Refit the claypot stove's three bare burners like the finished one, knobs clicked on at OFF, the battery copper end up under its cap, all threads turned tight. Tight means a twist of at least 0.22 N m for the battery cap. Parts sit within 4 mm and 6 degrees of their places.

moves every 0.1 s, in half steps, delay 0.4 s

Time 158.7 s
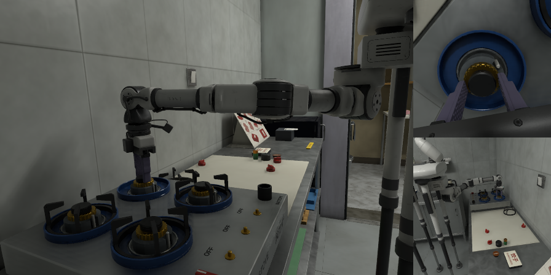C510 R452565433500600500554500416056e537509403

R500476500
R505456511500500500465
R514440531500502500500
R525446557500506500500
R535472578500510500500
R540500589500510500500
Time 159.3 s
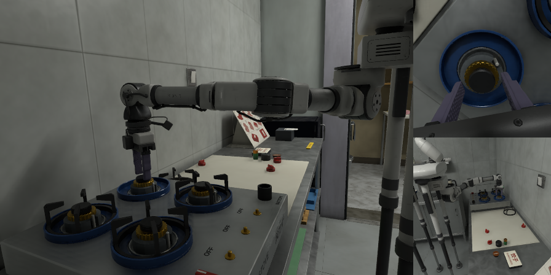C510 R452562433500600500554500416059e537508403

R540520591500510500500
R540530591500510500500
R540534589502510499500
R539536587501510498500e487524522
R539536587499510498500
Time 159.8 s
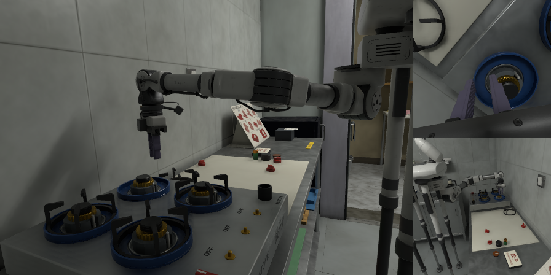C510 R460554452499600500548500412024e537503404

R537538587500510500500
R537538587500510500500
R539536587502510499500
R539534585502510499500
R533526572500508500500
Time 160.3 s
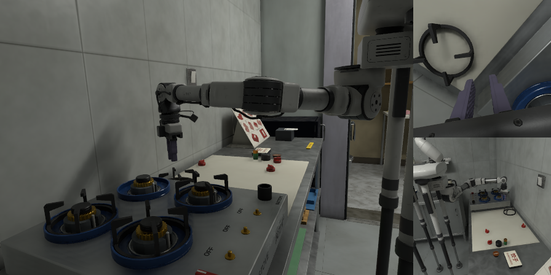C510 R470563476500600499539500408024e533507410

R524518552500506500500
R514510529
R505504511
hold
hold
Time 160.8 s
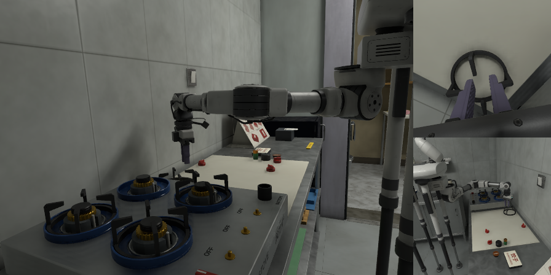C510 R480572498500600500531500405024e529511421

R501520502
R501540502500502500500
R501550502
R498548501500500500477
R500534500
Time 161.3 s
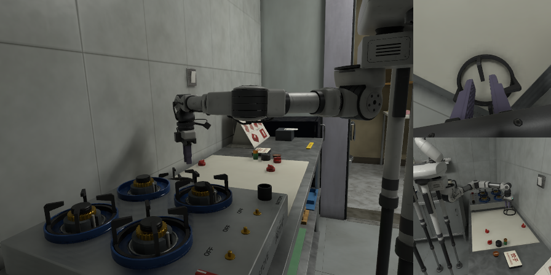C510 R481573500500600500531500405024e528512423

R499516498
hold
hold
hold
R499486498
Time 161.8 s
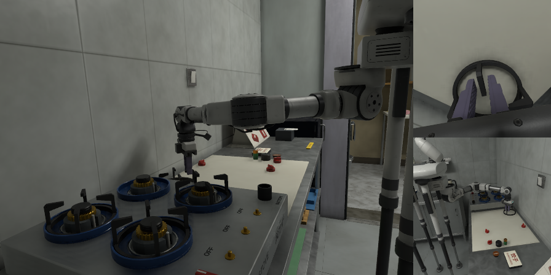C510 R481584501500600500530500405012e528517424

R498466494
R496436485
R493412473
R487406458
R483414444499500502500
R482426430
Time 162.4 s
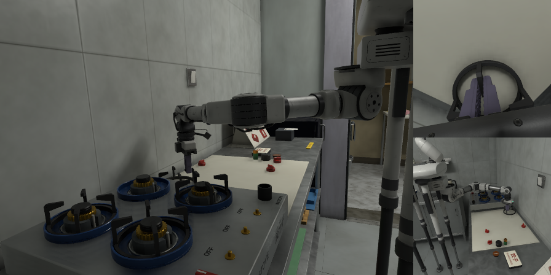C510 R481582500501600500530500405007e528516423

R478434423
R476442417
R475450413
R474458410
R473466406
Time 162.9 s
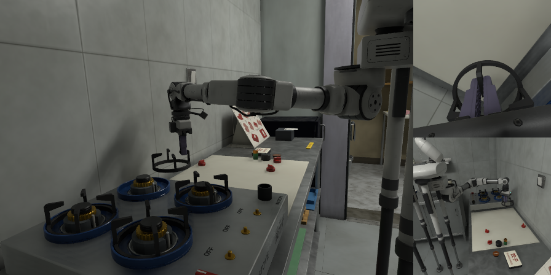C510 R477560487500600500530500405007e531505415

R471476404
R471484404
R473494406
R474500410
R480504431
